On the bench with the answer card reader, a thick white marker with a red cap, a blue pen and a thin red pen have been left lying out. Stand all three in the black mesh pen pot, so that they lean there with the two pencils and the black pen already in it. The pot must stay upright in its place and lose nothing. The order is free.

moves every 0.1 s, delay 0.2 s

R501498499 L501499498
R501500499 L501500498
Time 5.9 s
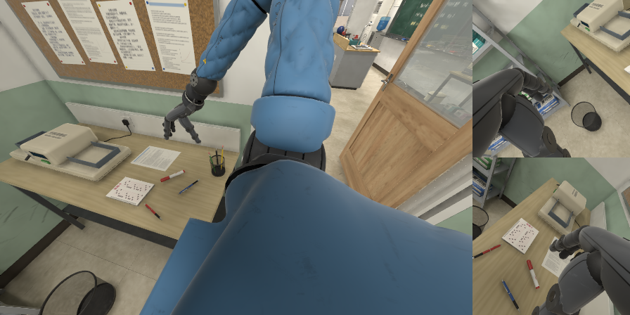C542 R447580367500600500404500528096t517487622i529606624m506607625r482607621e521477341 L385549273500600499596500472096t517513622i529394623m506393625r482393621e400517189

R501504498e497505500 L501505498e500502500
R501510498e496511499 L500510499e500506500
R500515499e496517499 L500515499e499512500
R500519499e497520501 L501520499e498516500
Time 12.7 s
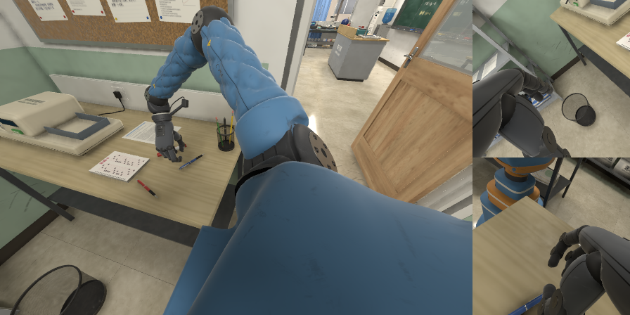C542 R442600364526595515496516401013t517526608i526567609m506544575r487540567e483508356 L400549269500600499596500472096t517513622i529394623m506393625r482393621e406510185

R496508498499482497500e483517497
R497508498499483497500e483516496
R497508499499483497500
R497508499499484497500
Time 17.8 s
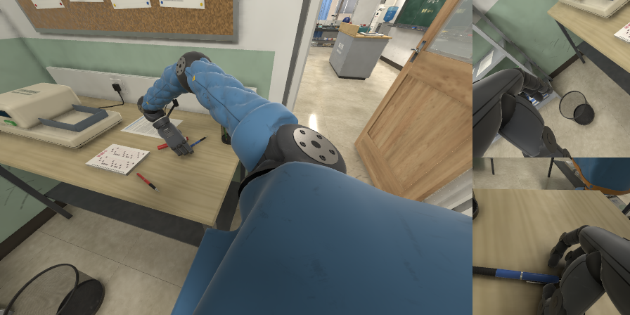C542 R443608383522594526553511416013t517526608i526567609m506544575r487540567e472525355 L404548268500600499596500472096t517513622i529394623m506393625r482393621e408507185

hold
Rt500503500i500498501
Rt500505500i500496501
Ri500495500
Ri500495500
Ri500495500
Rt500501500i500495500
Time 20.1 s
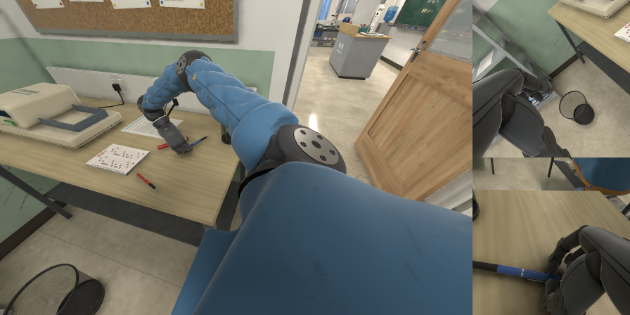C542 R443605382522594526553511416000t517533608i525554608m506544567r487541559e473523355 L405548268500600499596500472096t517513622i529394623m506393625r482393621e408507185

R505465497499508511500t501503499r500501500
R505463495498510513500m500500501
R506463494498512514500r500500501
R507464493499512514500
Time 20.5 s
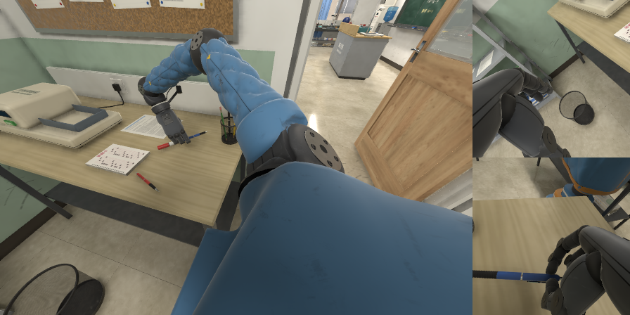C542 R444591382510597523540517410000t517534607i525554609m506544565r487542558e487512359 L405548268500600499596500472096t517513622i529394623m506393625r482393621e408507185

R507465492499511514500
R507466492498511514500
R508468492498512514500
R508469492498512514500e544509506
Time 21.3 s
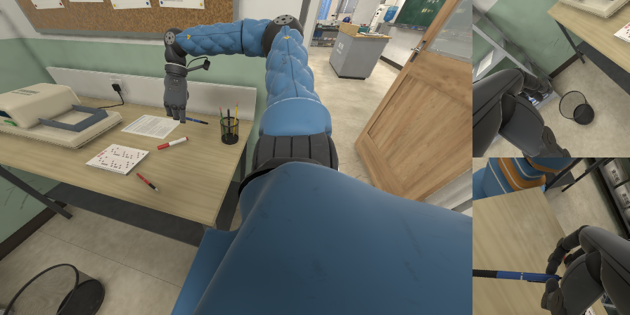C542 R448564376475594521497522402000t517534607i525554609m506544566r487542558e528512364 L404548268500600499596500472096t517513622i529394623m506393625r482393621e407507185

R508478495499508510500t501504498i500496497m500500499r500501499e523501495
R510476496499509511500t501503499i500497498e526487489
R513475497499509512500t501502499e530482484
R516475500499510513500e532488483
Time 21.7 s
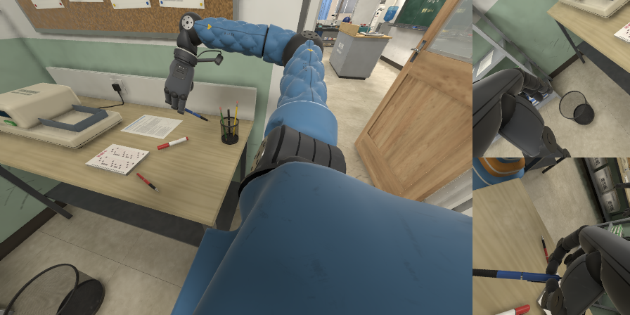C542 R450554374462589524481518404000t517534607i525554608m506544565r486543558e540514361 L404549268500600499596500472096t517513622i529394623m506393625r482393621e407507184

R518476503499511514500m500500501r500499501
R520478506498511514500t501503499
R522480508498511514500t501504499i500496498m500501500r500500499
R523482510499511514500t501505498m500501499
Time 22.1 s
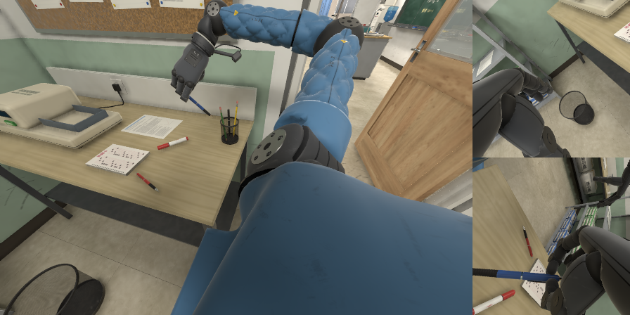C542 R457544376449581530462510408000t517534607i525554608m506544565r487542558e556510353 L404548268500600499596500472096t517513622i529394623m506393625r482393621e407507185

R525485512499511514500i500495497
R525488514499511514500t502506497i500494496m500500499
R525491516499512514500m500500499
R526493517498512514500t502508497i500492496
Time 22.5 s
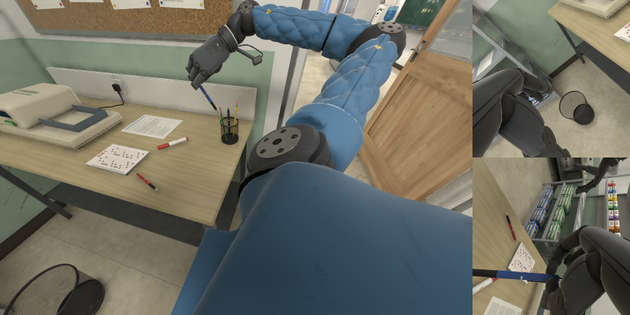C542 R467538382438569538446499416000t517534607i525554608m506545564r486543557e569513343 L404548268500600499596500472096t517513622i529394623m506393625r482393621e407507185

R527494518498511515500
R527497519499511515500
R527501519499511514500
R525507517499511513500
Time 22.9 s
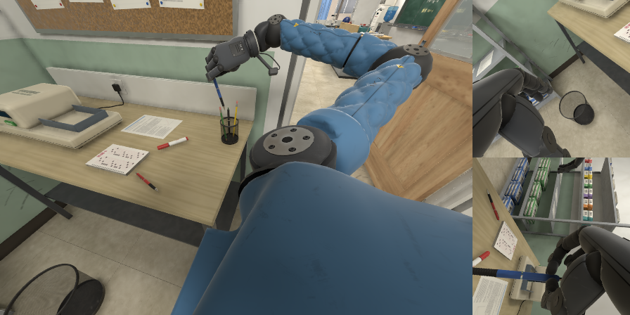C542 R478535391432555548434483427000t517534608i525554609m506545564r486543557e579522335 L404548268500600499596500472096t517513622i529394623m506393625r482393621e407507185

R523514515499511512500
R516518510499508510500
R508518504500505506500
R503511501t502507497i500493496
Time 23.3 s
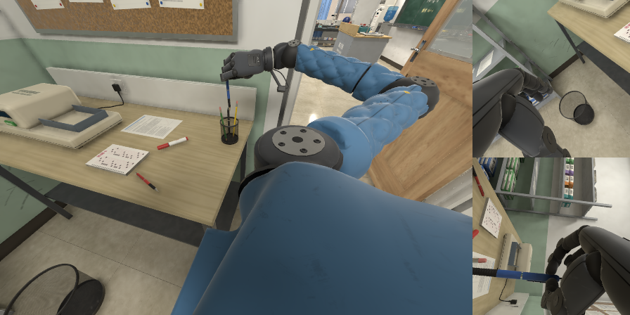C542 R488541398431543558428469437000t517534608i525554609m506545564r486543557e585534329 L404548268500600499596500472096t517513622i529394623m506393625r482393621e407508185

Rt502506497i500494496
R501499498500500500500t502505498i500495497
Rt501503499i500496498
R501499499m500500501r500500501
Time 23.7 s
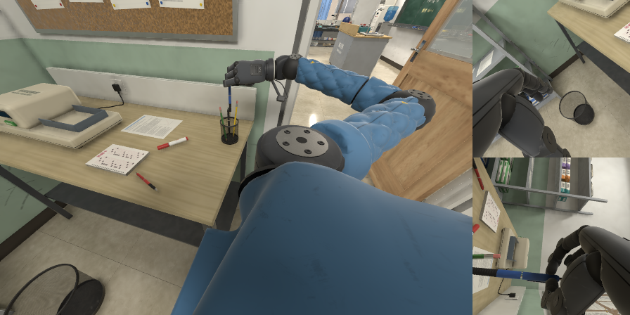C542 R488544399431542559428467439000t517534608i525554609m506545564r486543557e586537328 L404549268500600499596500472096t517513622i529394623m506393625r482393621e407507185

R502505500498501498500e499500502
R502513500496503495500m500499502
R502520500496503494500
R501525500497502496500
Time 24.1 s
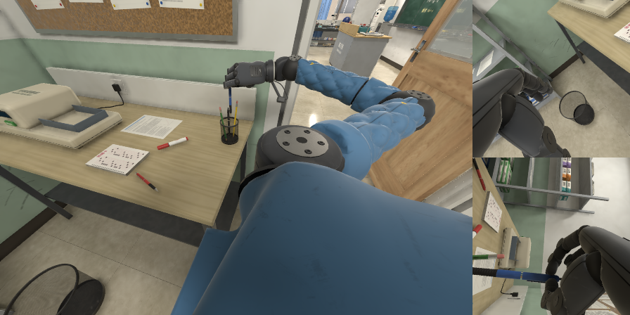C542 R489548399434546559425468441000t517534608i525554609m506545565r486543558e586537328 L404549268500600499596500472096t517513622i529394623m506393625r482393621e407508185

R501529500498501498500
R501530499
R501529499
R501529499
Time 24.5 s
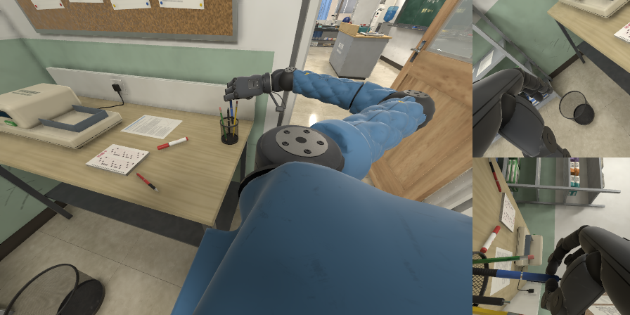C542 R489561399437550559423469444000t517534608i525554609m506544566r486543558e586539328 L404549268500600499596500472096t517513622i529394623m506393625r482393621e407508185

R500526498e497516503
R500521498e499514500
R501515499e498508502
R501510499e498506502
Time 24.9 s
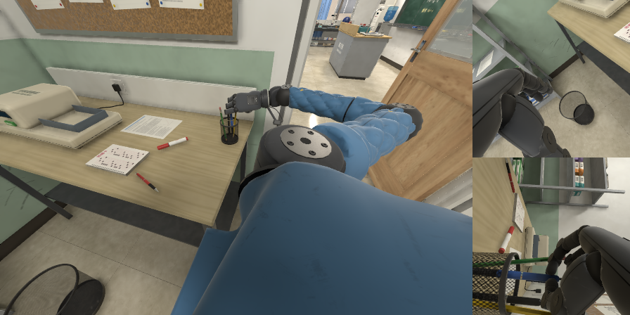C542 R489573399437550559423469444000t517534608i525554609m506544566r486543558e585546329 L404549268500600499596500472096t517513622i529394623m506393625r482393621e407508185

R501504498
R501500499
hold
hold
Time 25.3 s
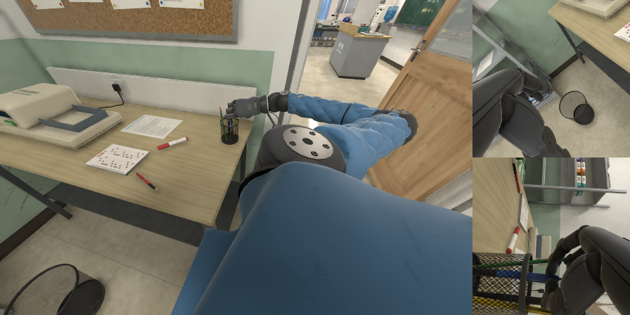C542 R489576399437550559423469444000t517534608i525554609m506544566r486543558e585547329 L404548268500600499596500472096t517513622i529394623m506393625r482393621e407507185

Ri500497498r500499501
R502498499t501501499i500499499r500500501
Rt500499500i500501500r500501500
Rr500501499
R501499499t500498500i500502500
Rt500497500i500503500
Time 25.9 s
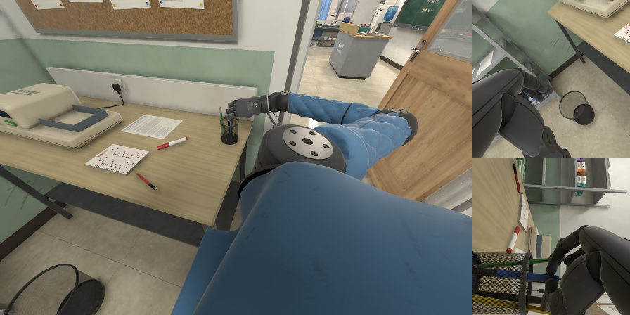C542 R489576399437550559423469444000t517533608i525555609m506544566r486543558e585547328 L404548268500600499596500472096t517513622i529394623m506393625r482393621e407507185

R501498499t500498500i501506500m500500504r500498504
R501496500t500501500m500500506r500499505
R501491499t500501500m500500506r500499505
R501485499m500500505r500499505
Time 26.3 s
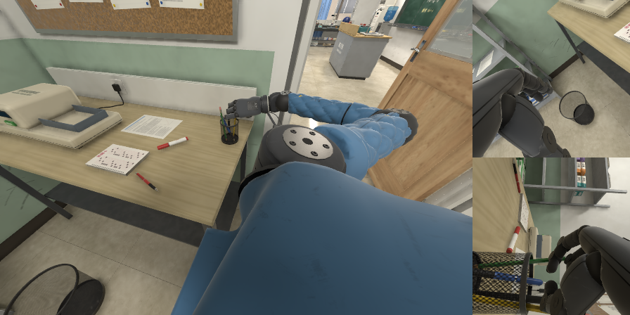C542 R490576400437550559423469444004t517531608i525560609m506544569r487541561e585547329 L404548268500600499596500472096t517513622i529394623m506393625r482393621e407507185

R501474499r500499504
R501466497m500500502r500499503
R507464491
R514467486
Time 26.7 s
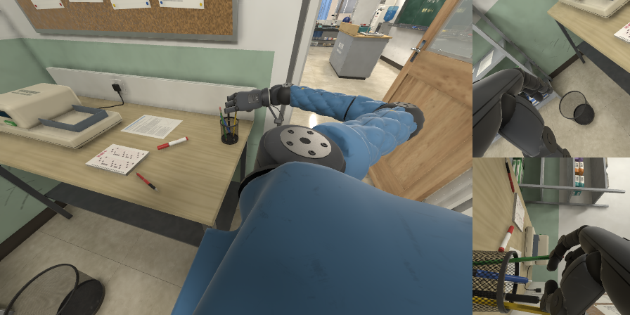C542 R490566399437551559423469444004t517532608i525561609m506544574r487540566e586541328 L404548268500600499596500472096t517513622i529394623m506393625r482393621e407507185

R516475486e509492483
R513484488e507497486
R507491493e503499494
Re500500500
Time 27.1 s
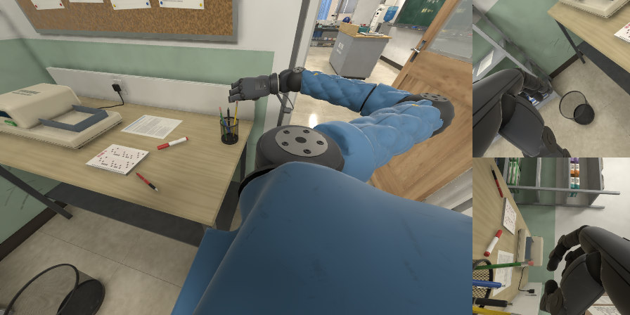C542 R495555394437551559423469444004t517532608i525561609m506544574r487540566e589537321 L404548268500600499596500472096t517513622i529394623m506393625r482393621e407507185

hold
hold
R490502493498500497500t500497500i500503500
R478506486496499495500t500494500i501506500
R468510480495499492500t500494500
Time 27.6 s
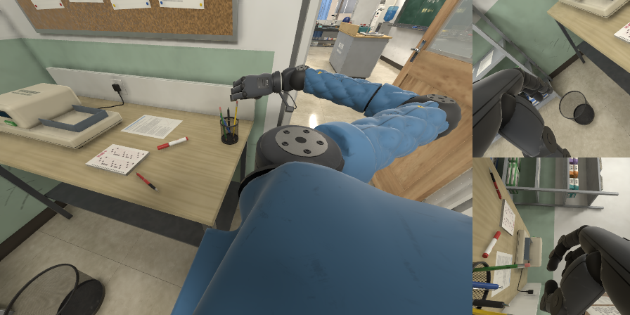C542 R495555394437551559423469444004t517532608i525561609m506544574r487540566e589535321 L404549268500600499596500472096t517513622i529394623m506393625r482393621e407508185

R461512477493499490500
R458512476491498489500
R457512476491498489500
R457513476491498489500
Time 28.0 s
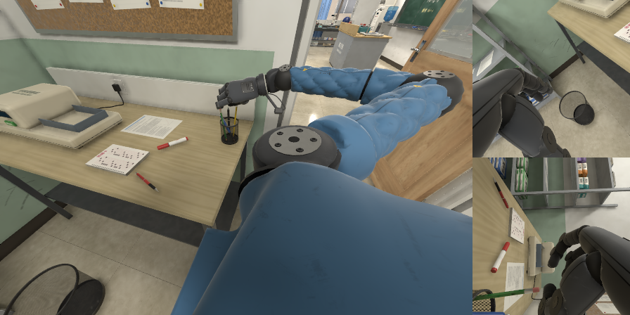C542 R480561385444565552420474445013t517526608i526567609m506544574r487540566e583521330 L404549268500600499596500472096t517513622i529394623m506393625r482393621e407508185

R458513475490498488500
R460512476491498488500e454471530
R461511477491499489500
R462511479491499490500
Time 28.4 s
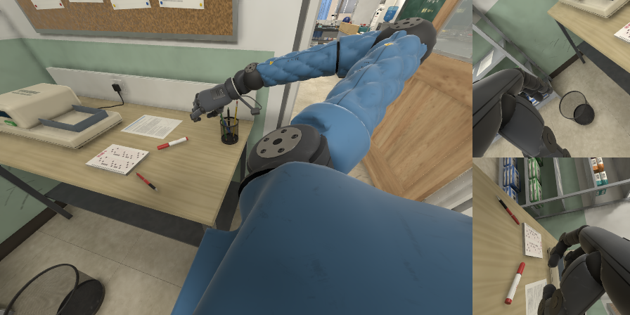C542 R461568375456581539418481446013t517526608i526567609m506544574r487540566e565505343 L404549268500600499596500472096t517513622i529394623m506393625r482393621e407507185

R463512479491498490500e449489524
R464511479492498490500e452499523
R465510480492498490500e451501520
R465510481492499490500e449500516
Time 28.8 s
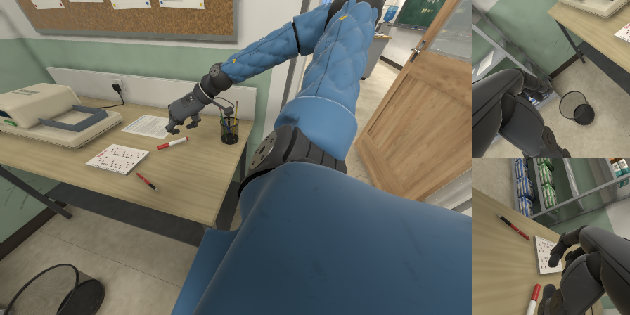C542 R445574365470592527416488447013t517526608i526567609m506544574r487540566e543499353 L404548268500600499596500472096t517513622i529394623m506393625r482393621e407507185

R466512481492499490500e448502513
R466512481492499491500
R466513481492499491500
R466516481492498491500
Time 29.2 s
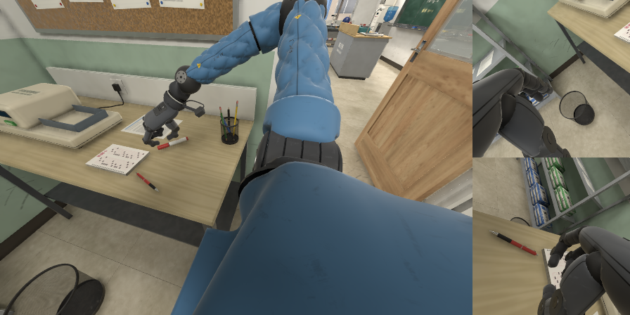C542 R430580357485598514416495446013t517526608i526567609m506544574r487540566e521499359 L404549268500600499596500472096t517513622i529394623m506393625r482393621e408507185

R465519481492498491500
R467523482493499492500
R472526484493499493500
R482524489495499495500
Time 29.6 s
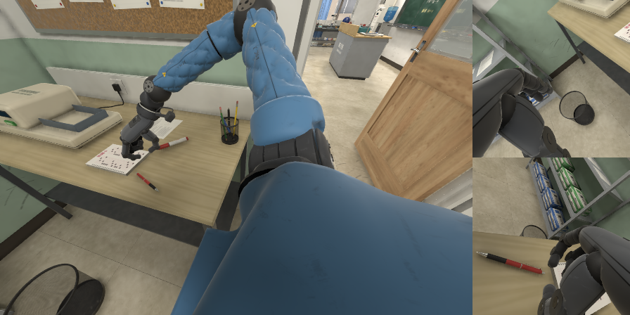C542 R415589349500600502417501445013t517526608i526567609m506544574r487540566e498504359 L404549268500600499596500472096t517513622i529394623m506393625r482393621e408507185

R491519494497499497500
R497509497
hold
R501498499500500500500
